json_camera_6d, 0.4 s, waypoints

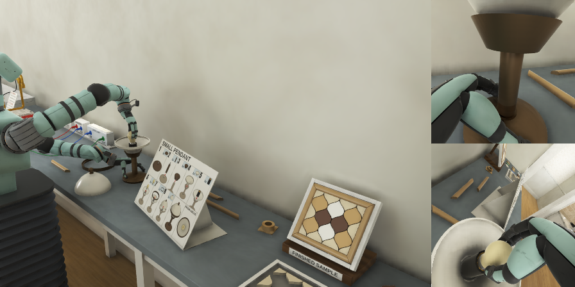R -390 -40 1891, 0 94 34, 48 30 -82, 37, tips 12 14 104, 18 64 105, 3 64 105. L -392 145 1957, 59 77 -24, -70 33 -63, 81, tips 14 9 102, 18 -89 104, 3 -90 105. Base. Camera 845, 0 -94 -35
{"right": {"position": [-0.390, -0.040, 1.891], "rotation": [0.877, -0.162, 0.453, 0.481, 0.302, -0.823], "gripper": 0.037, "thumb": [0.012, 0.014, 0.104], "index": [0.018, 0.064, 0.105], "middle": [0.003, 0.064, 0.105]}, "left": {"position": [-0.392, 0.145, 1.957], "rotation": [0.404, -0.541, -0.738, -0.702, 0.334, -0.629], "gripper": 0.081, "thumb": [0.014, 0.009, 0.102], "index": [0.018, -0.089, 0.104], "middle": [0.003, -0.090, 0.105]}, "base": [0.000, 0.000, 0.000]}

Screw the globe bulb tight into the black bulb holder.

{"right": {"position": [-0.390, -0.040, 1.891], "rotation": [0.994, -0.040, 0.100, 0.107, 0.346, -0.932], "gripper": 0.020, "thumb": [0.014, 0.035, 0.100], "index": [0.017, 0.051, 0.102], "middle": [0.003, 0.056, 0.103]}, "left": {"position": [-0.392, 0.150, 1.960], "rotation": [0.414, -0.539, -0.733, -0.700, 0.326, -0.635], "gripper": 0.071, "thumb": [0.007, 0.005, 0.103], "index": [0.018, -0.089, 0.105], "middle": [-0.001, -0.078, 0.106]}, "base": [0.000, 0.000, 0.000]}
